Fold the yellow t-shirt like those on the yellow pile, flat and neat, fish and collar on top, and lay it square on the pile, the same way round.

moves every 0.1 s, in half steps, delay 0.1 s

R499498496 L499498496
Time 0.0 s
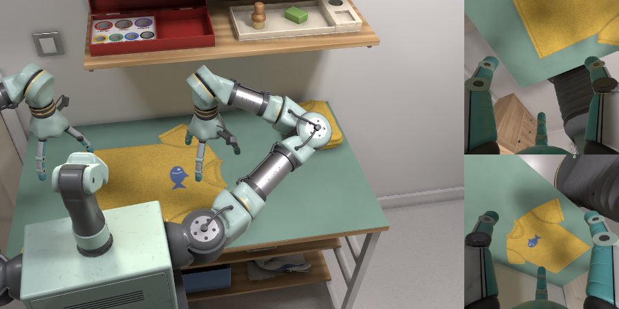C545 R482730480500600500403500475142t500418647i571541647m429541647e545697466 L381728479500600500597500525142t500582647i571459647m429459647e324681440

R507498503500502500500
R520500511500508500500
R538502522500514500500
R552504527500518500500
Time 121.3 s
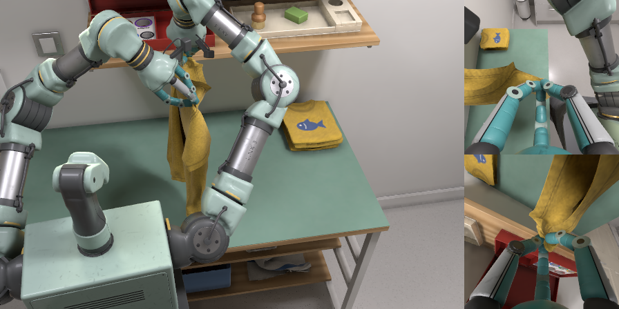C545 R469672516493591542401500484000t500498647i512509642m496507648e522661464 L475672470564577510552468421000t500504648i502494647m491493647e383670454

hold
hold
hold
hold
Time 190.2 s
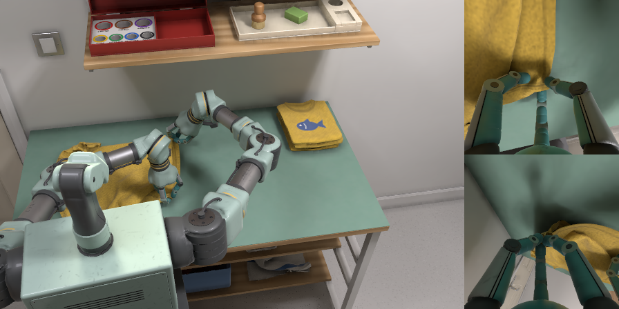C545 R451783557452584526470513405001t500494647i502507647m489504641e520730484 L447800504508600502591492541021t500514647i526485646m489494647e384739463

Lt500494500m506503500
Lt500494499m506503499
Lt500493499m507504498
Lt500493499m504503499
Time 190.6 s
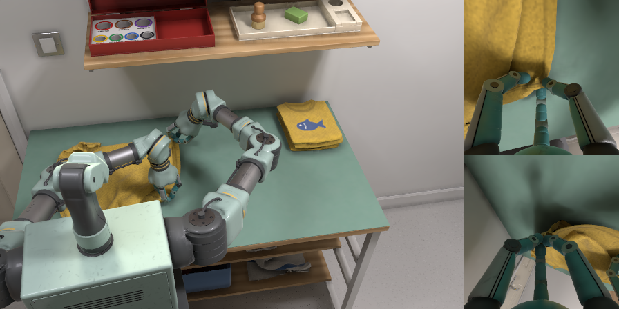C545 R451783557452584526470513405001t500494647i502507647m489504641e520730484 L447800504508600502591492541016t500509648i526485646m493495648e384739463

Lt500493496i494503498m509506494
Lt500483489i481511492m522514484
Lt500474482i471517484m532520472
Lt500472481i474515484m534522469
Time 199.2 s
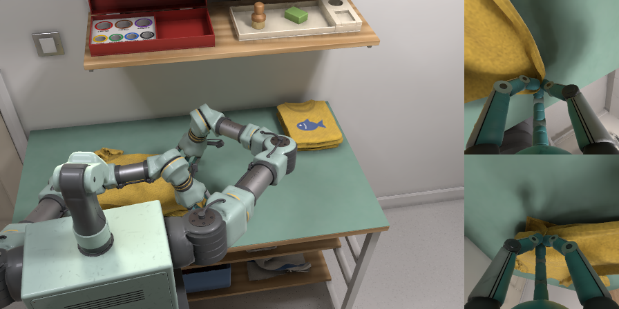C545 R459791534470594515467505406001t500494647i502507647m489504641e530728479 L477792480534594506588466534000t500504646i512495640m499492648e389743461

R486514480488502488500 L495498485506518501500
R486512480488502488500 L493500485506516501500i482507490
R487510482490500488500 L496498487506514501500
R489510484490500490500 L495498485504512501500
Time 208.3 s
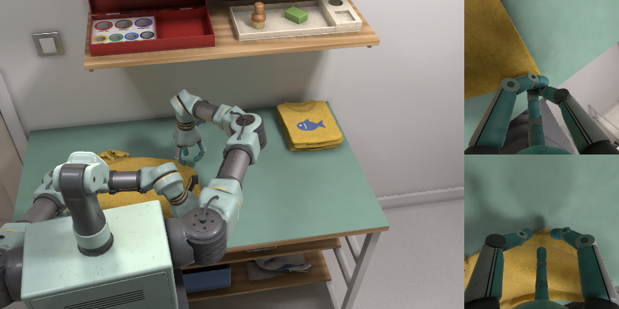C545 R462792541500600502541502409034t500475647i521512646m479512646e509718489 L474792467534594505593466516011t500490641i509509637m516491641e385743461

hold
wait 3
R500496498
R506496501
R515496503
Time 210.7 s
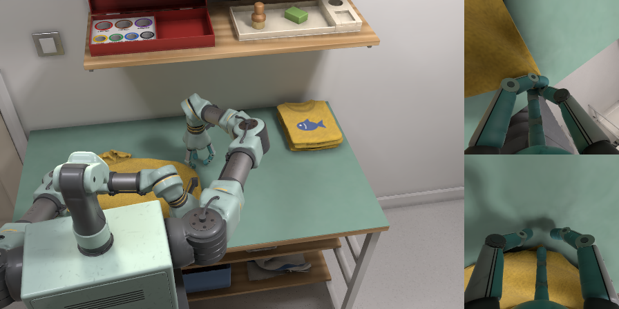C545 R470798543500600500542500409034t500475647i521512646m479512646e511721488 L474792466534594505593466516011t500490641i509509637m516491641e385743461

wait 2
R497498496
hold
R499500496
R500500498
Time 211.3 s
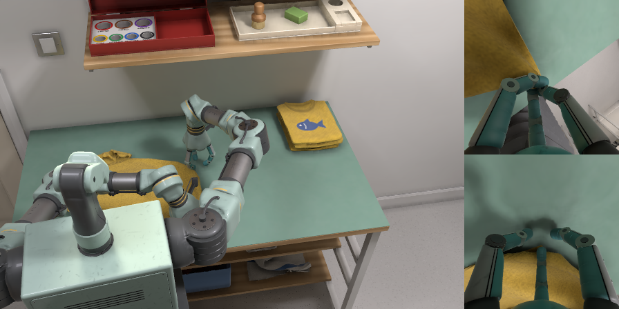C545 R470799543500600500542500409034t500475647i521512646m479512646e511722488 L474792466534594505593466516011t500490641i509509637m516491641e385743461

R500502498
R500502498
R499502496
R499502496
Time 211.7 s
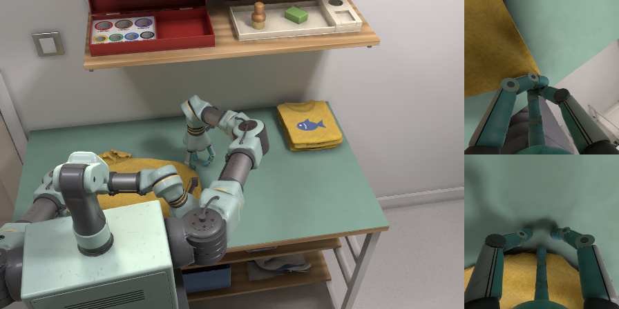C545 R470800543500600500542500409034t500475647i521512646m479512646e511722488 L474792466534594505593466516011t500490641i509509637m516491641e385743461

hold
R497502496
hold
hold
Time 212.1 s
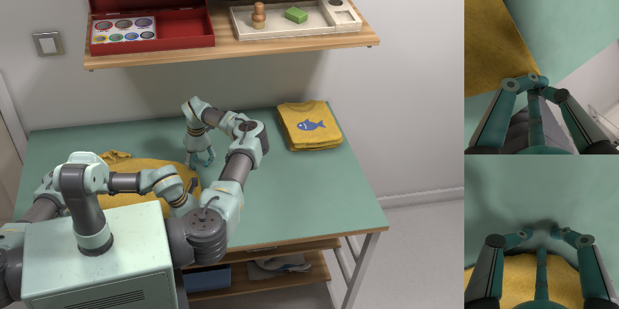C545 R470801543500600500542500409033t500475647i521512646m479512646e511723488 L474792466534594505593466516011t500490641i509509637m516491641e385743461

R500498498
hold
Rm499501501
Rm499501501
hold
R499500496m498500501
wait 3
Rm498501501
hold
hold
Rm497501501
hold
hold
Rm497501502
hold
hold
R500500498
R500500502
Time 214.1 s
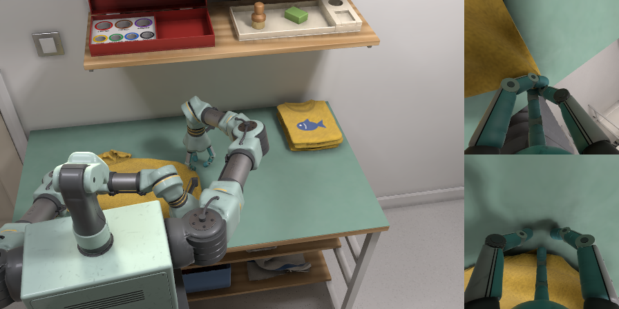C545 R470801543500600500542500409033t500475647i521512646m479512647e511723488 L474792465534594505593466516011t500490641i509509637m516491641e385743461

R503500506
R504500511m497501501
R506502513
R507502517
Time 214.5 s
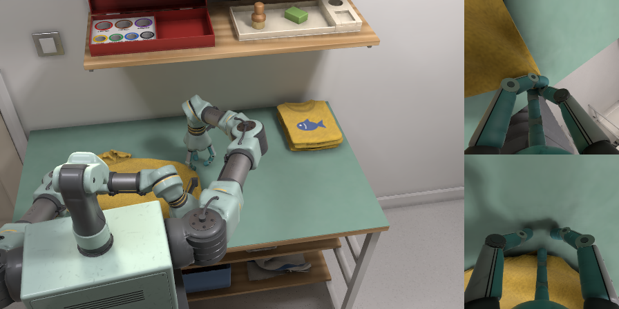C545 R470800544500600500542500409036t500475647i521512646m476515648e510723489 L474792465534594505593466516011t500490641i509509637m516491641e385743461

R507502519m501497500
R508502521m502496499
R510500521m503495499
R510500521m504495499
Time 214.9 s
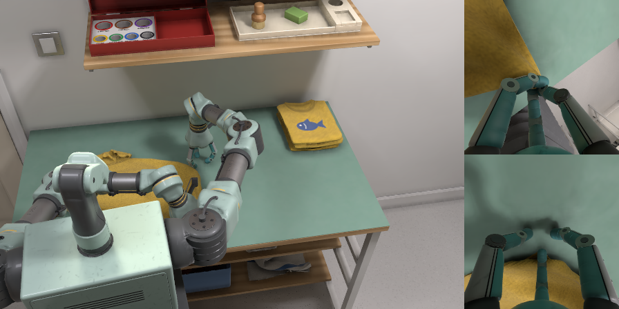C545 R471800548499600499542500409037t500475647i521512646m474515648e508723489 L474792465534594505593466516011t500490641i509509637m516491641e385743461

R510500521m505495499
R507500519
R507500517m504497499
R507500515m503498499
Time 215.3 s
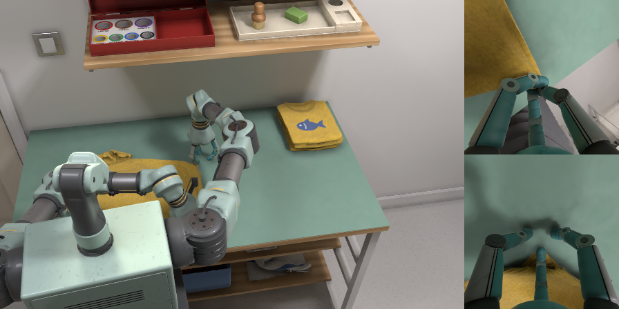C545 R473801551500600500542500409034t500475647i521512646m478512647e504724490 L474792465534594505593466516011t500490641i509509637m516491641e385743461

R506500513
R506500511m502499499
hold
R502498502
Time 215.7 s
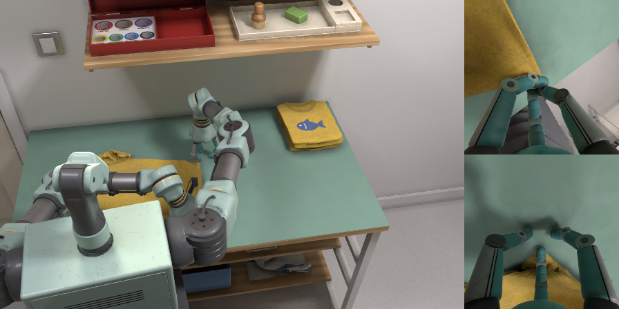C545 R474801554500600500542500409033t500475647i521512646m479511646e501725491 L474792465534594505593466516011t500490641i509509637m516491641e385743461

Rm501500500
hold
R500498498
Rm500501500
hold
Rm500501501
hold
R499494496t500498500i502501500m498502501
R499492496m497503501
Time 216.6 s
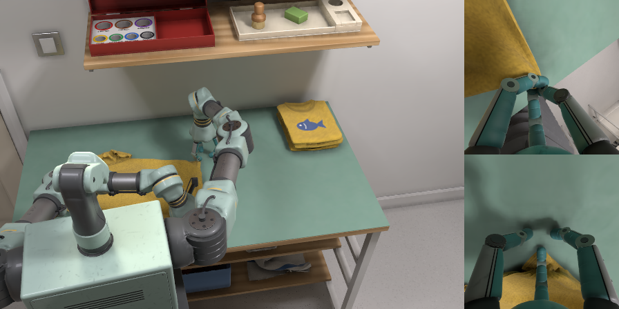C545 R474801555500600500542500409033t500475647i521513646m479512646e501725491 L474792465534594505593466516011t500490641i509509637m516491641e385743461

R499486496
R497482494500502500500m497502501
R497478494m499500500
R497478494
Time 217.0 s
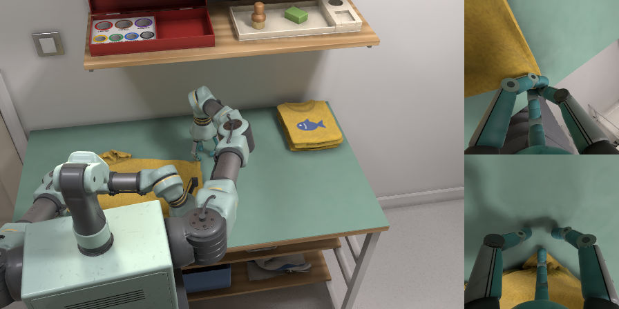C545 R474799555500600500542500409038t500473647i523514647m476514647e501724491 L474792466534594505593466516011t500490641i509509637m516491641e385743461

R495480493
R492484487
R486486478
R481490471
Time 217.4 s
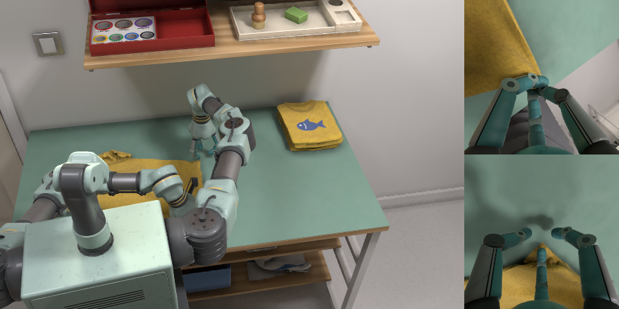C545 R473797554500600500541500409038t500473647i523514647m476514647e502722491 L474792466534594505593466516011t500490641i509509637m516491641e385743461

R478492465
R478494467
R483496475
R489500482
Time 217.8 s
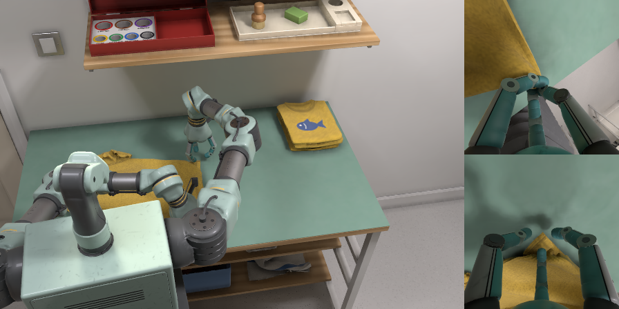C545 R470796549500600500541500409038t500473647i523514647m476514647e506721490 L474792465534594505593466516011t500490641i509509637m516491641e385743461

R492504489
R494510491
R497510494
R497510494
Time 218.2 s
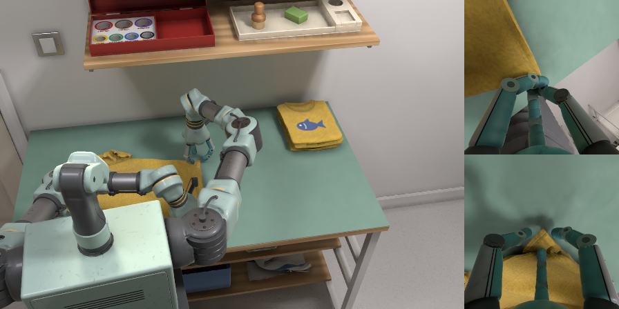C545 R469797547500600500541500409038t500473647i523514647m476514647e507721490 L474792466534594505593466516011t500490641i509509637m516491641e385743461

R497506496
hold
hold
R499498496
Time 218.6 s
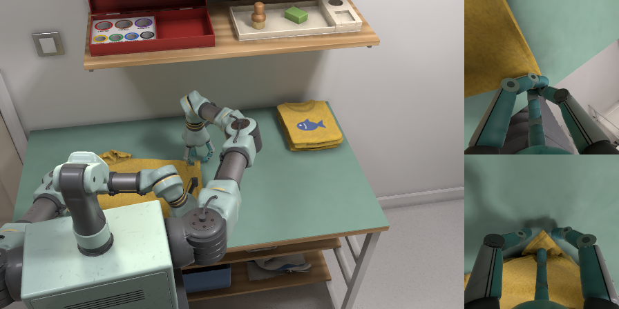C545 R469799547500600500541500409038t500473647i523514647m476514647e506722490 L474792466534594505593466516011t500490641i509509637m516491641e385743461

hold
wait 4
R499500496
R499502496
R499504496
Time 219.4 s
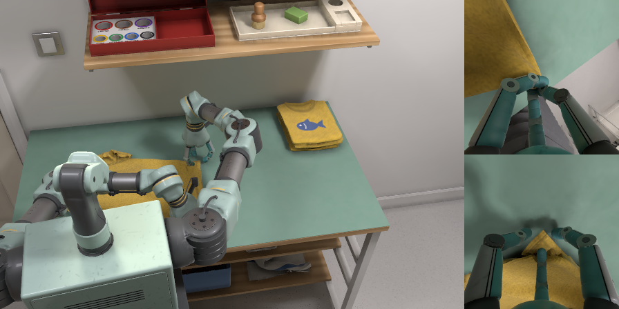C545 R469799547500600500541500409038t500473647i523514647m476514647e506722490 L474792466534594505593466516011t500490641i509509637m516491641e385743461

R498502498
R497504496
R497504496
R499504496
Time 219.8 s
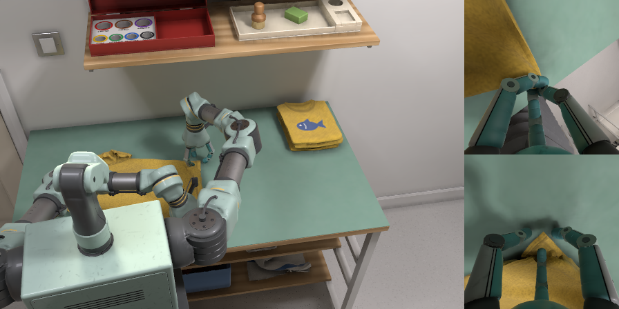C545 R468800547500600500541500409038t500473647i523514647m477514647e506723490 L474792466534594505593466516011t500490641i509509637m516491641e385743461

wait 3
R500502498
hold
hold
R501502496m499499501
hold
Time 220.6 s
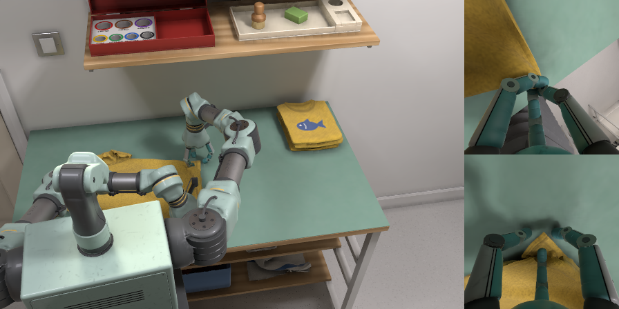C545 R468801547499600499541500409038t500473647i523514647m477514646e506723490 L474792465534594505593466516011t500490641i509509637m516491641e385743461

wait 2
Rt500505500i496497500m503497500
Rm504497500
Rt500505500i496498500
Rt500505500i496498500m499500500
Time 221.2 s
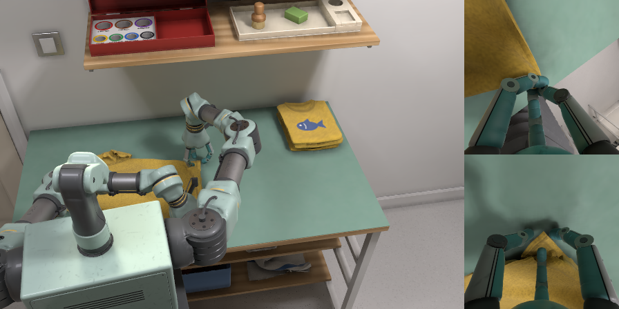C545 R468801547499600499541500409031t500477647i520511647m478513647e506723490 L474792465534594505593466516011t500490641i509509637m516491641e385743461

Rt500505500i496498500m499500500
Rt500505500i496498500
Rt500505500i496497500
Rt500505500i496497500
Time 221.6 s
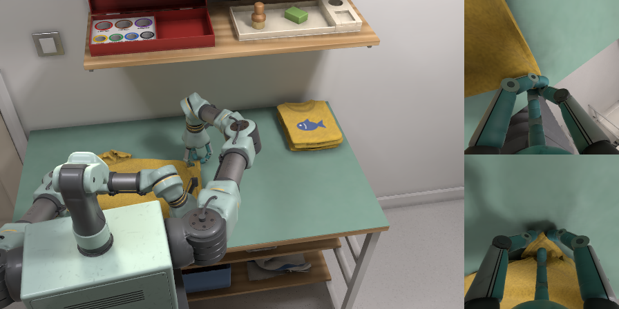C545 R468801547499600499541500409024t500484647i516509647m478513646e506723490 L474792465534594505593466516011t500490641i509509637m516491641e385743461

Rt500505500i496497500
Rt500505500i495498500
Rt500505500i495498500
Rt500505500i495497500
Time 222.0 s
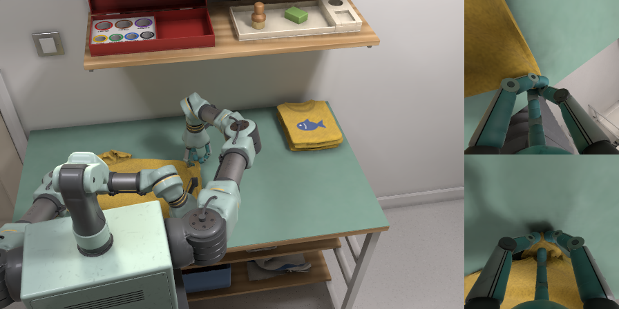C545 R468801547499600499541500409017t500490647i511506647m478513646e506723490 L474792465534594505593466516011t500490641i509509637m516491641e385743461

Rt500505500i495497500
Rt500505500i495497500
Rt500506499i494497499m499500500
R500504498i494496499
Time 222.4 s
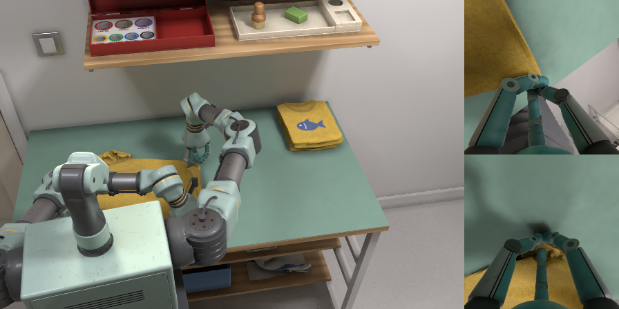C545 R469800547500600500541500409011t500495647i507505648m477513646e506723490 L474792465534594505593466516011t500490641i509509637m516491641e385743461

Ri493495498
R497504496t500510494i487491491m512494496
R499504494t500520487i476484480m523487488
R497502494t500527481i467480469m530483481
Rm521488486
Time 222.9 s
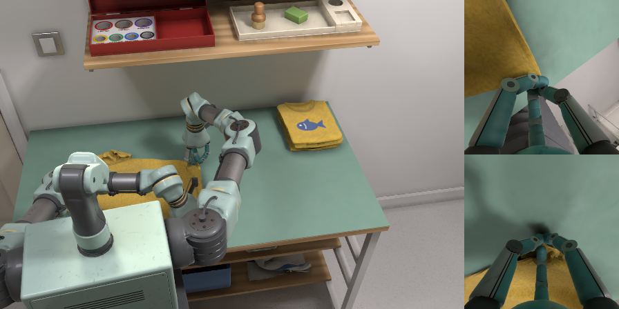C545 R469801547500600500541500409001t500497647i505506648m487507642e506723490 L474792465534594505593466516011t500490641i509509637m516491641e385743461

Rm515492490
R499502494
hold
hold
Ri471476471
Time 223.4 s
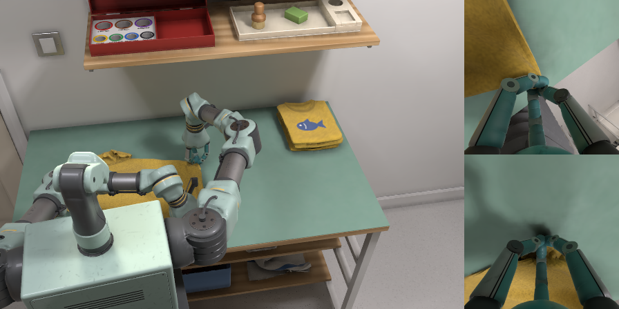C545 R468801547500600500541500409000t500499646i503508647m492504640e506723490 L474792465534594505593466516011t500490641i509509637m516491641e385743461

hold
hold
hold
R499504496
hold
R499502496
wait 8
R501498496502500500500 L500496498
R501494496504500499500 L502494500
R504486497506500499500 L504492501
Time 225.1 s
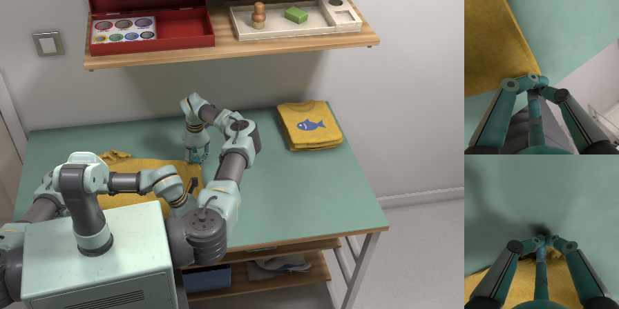C545 R469801547500600500541500409000t500499646i502508647m492504640e506723490 L474792465534594505593466516011t500490641i509509637m516491641e385743461

R506478499506500501500 L506490501502500498500
R506470499509500503500 L508488501
R506468499511500502500 L509488503
R504466499511500502500 L511488504502500498500
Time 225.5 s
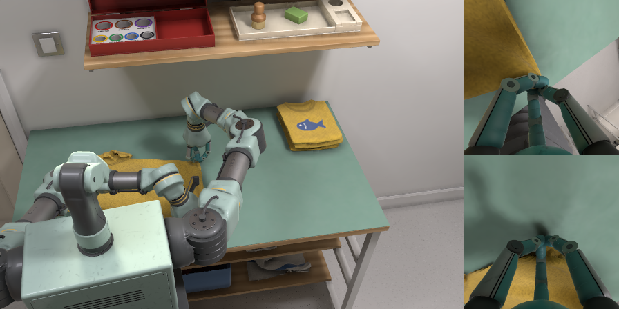C545 R470798548499600504541504409000t500499646i503508647m492504640e509722489 L475790466535594506592465516011t500490641i509509637m516491641e385742461

R506468499510500500500 L511488504
R506468501510500500500 L511486502
R506468501510500500500t500521483 L509486503500500498500
R506470501511500502500 L509488503
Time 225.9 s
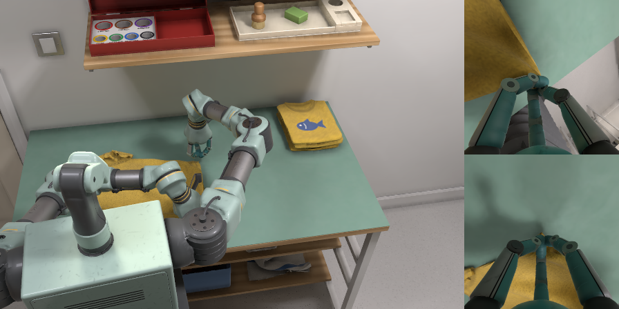C545 R471793548499599511541510410000t500499646i503508647m492504640e514719488 L477789467535593506592464515011t500490641i509509637m516491641e387741462

R504472499509500503500 L507490503502500498500
R504476499508500501500t500516489i477480479m510496495 L507490503502500498500
R504480499506500501500t500510493i484485487m502501500 L504492501
Rt500503497i492490493m494505503
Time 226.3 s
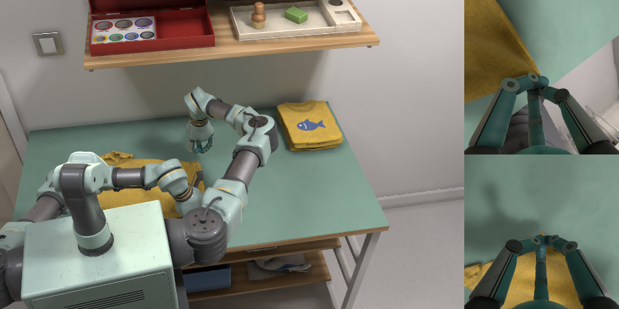C545 R472788549498599516541515410000t500498645i503508647m491503640e517717486 L479787468536593506592463515011t500490641i509509637m516491641e388741462

Rt500499499i497494497m490508505 L502496498
Ri497495497 L500496498
hold
Rt500499500i500499500m499501502
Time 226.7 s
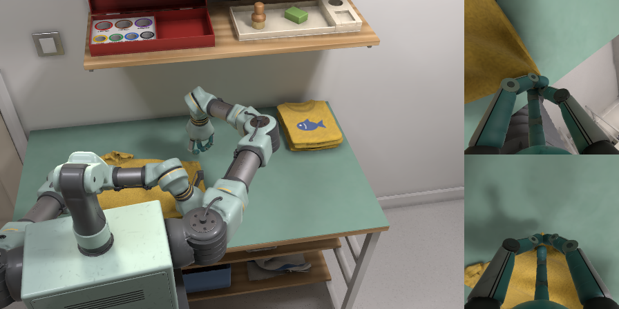C545 R472788549497599517541516410006t500495646i504506647m483510644e518716486 L479787468537593506592463515011t500490641i509509637m516491641e388740462

Rm500500502
Rt500499500i500499500
Rm503498500
Rt500493500i508504499m506496500
R497496496t500482500i515508499m498501500 L498498498
R495498495498500498500t500477500i520511499m490506500 L498500500
R493500493496500499500i515508500m489506500 L498502502
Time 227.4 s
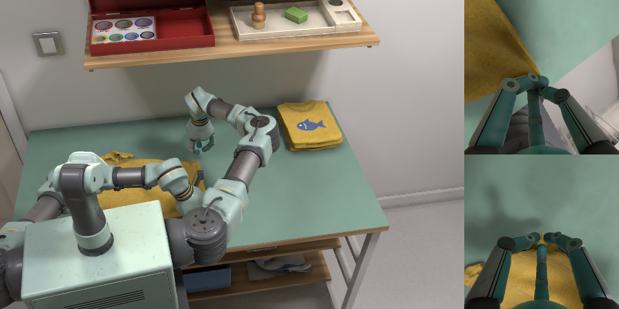C545 R472788549497599517541516410015t500485646i511509647m485509647e518716486 L479787468537593506592463515011t500490641i509509637m516491641e388740462

R490502492494500499500t500492500i509504500 L499504504
R490504492492500499500 L497504505
R490504490491500497500i501500500 L497506507
R492506489491500497500t500501500 L495506507500500502500
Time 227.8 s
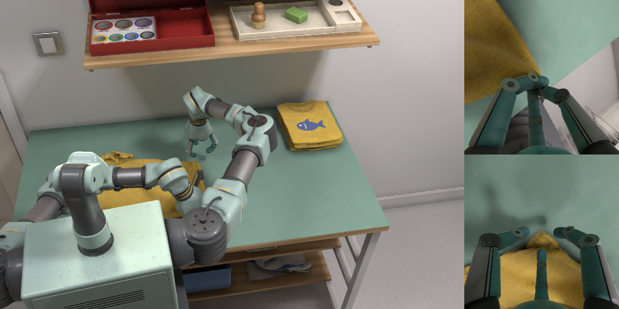C545 R471789548498599513541513410045t500469646i526516647m475515647e516716487 L479788469537593506592463515011t500490641i509509637m516491641e388741462

R490506490492500499500i500499500 L496508509
R490508490492500499500 L496506509
R490510492492500499500 L497508509498500502500
R492512491491500497500 L497508509
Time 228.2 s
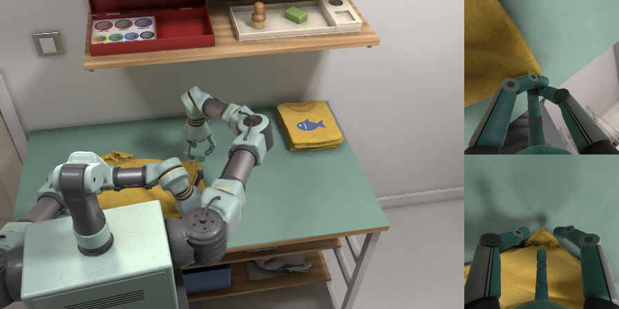C545 R469790547499600508541508409045t500470646i526516647m474515647e514717488 L479790471536593506592464515011t500490641i509509637m516491641e388741461

R492512491 L497508509
R492512489494500499500 L496506509
R494512491494500499500 L495506507
R494512491 L497504507500500502500
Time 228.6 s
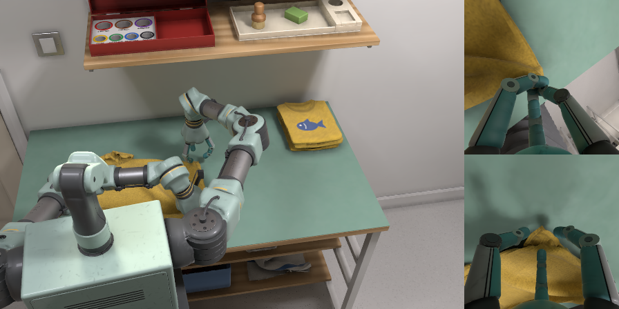C545 R468793546500600504541504409045t500470646i526515647m474515647e511718489 L478791473535594505592465516011t500490641i509509637m516491641e388742461

R495510493496500499500 L497504507
R495508493 L497504505
R497506494 L496502503
L498502500
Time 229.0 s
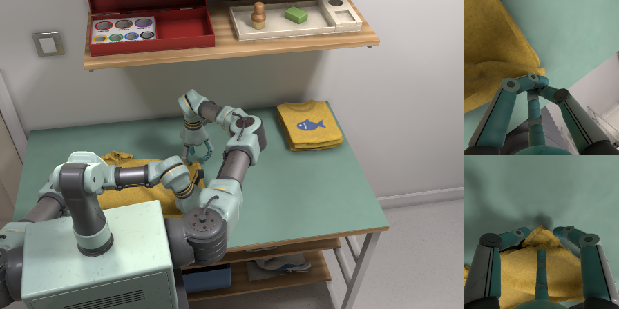C545 R467795545500600501541501409045t500470646i526515647m474515647e509720489 L478793475534594505593466516011t500490641i509509637m516491641e389742461

hold
L500498498
R499498496
hold
hold
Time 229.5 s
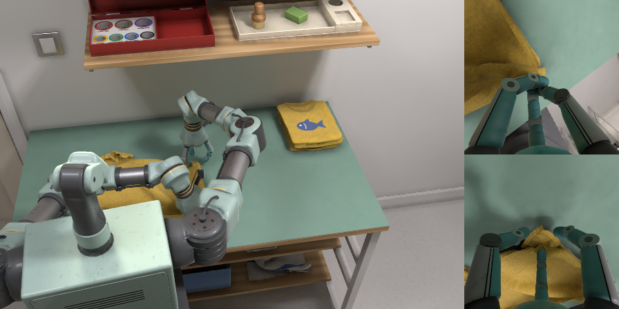C545 R467796544500600501541501409045t500470646i526515647m474515647e509720489 L478793475534594505593466516011t500490641i509509637m516491641e389742461

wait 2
R500494498498506500500i499499499m501499499
R500490498498512500500t500506499i491495497m509495497
R498488498500518500500t500502500i497498500m502499500
R498486498500522500500t500505499i493496498m506496498
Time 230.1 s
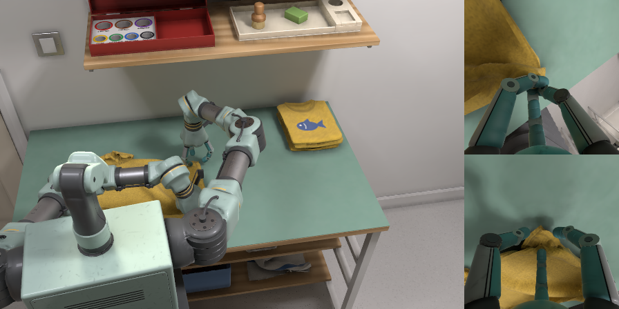C545 R468796544500600500539500408040t500471646i524514646m477513646e509720489 L478793475534594505593466516011t500490641i509509637m516491641e389742461

R500486498500528500500t500513495i485491493m516491493
R500486498500532500500t500502500i498499500m502499500
R500488498500536498500t500495502i507504503m493504503
R500490498500538498500
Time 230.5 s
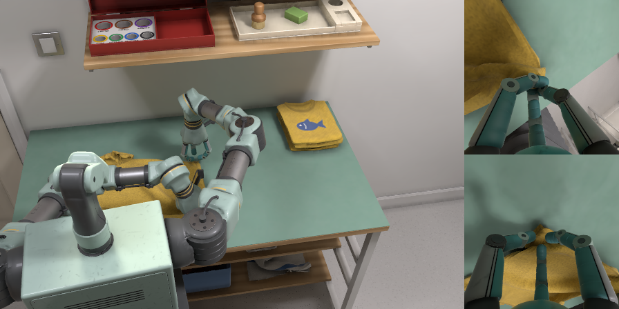C545 R467794545500600500524500403016t500481643i513507642m488507642e509720489 L478793475534594505593465516011t500490641i509509637m516491641e389742461

R500492498500540500500
R499496496500542500500
R499498496500544500500
R499500496500544500500
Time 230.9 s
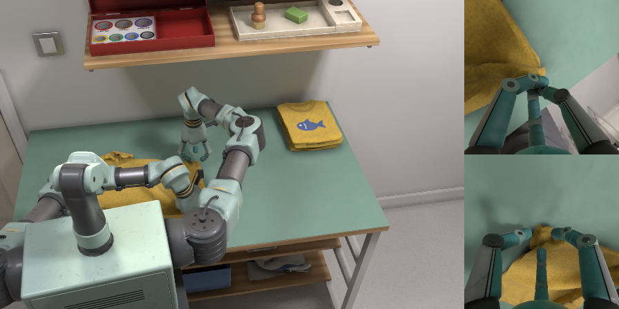C545 R468793545500600500501500400038t500473646i523513646m477513646e509720489 L478793475534594505593465516011t500490641i509509637m516491641e389742461

R499502496500544500500
R499506496500542500500
R499508496500542500500
R500510498500538500500
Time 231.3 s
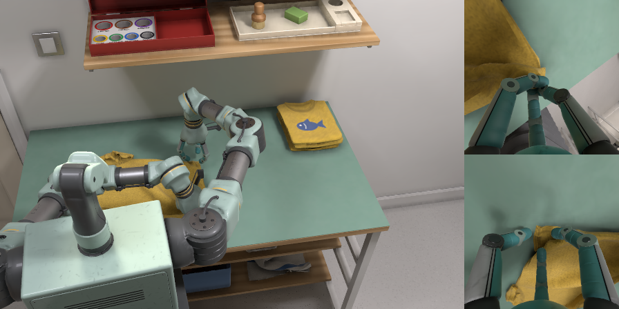C545 R468794545500600499475499403038t500473646i523513646m477513646e509721489 L478793475534594505593465516011t500490641i509509637m516491641e389742461

R500510498502536500500
R499510496502532498500
R499508496500528498500
R499506496500522500500
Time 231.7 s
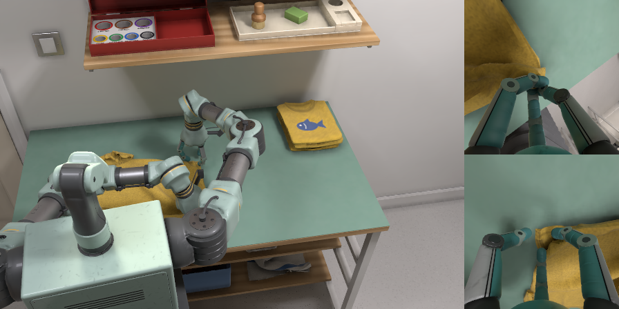C545 R468796545500600500454500411038t500473646i523513646m477513646e509723489 L478793475534594505593466516011t500490641i509509637m516491641e389742461

R499504496
R501500496500506500500
hold
hold
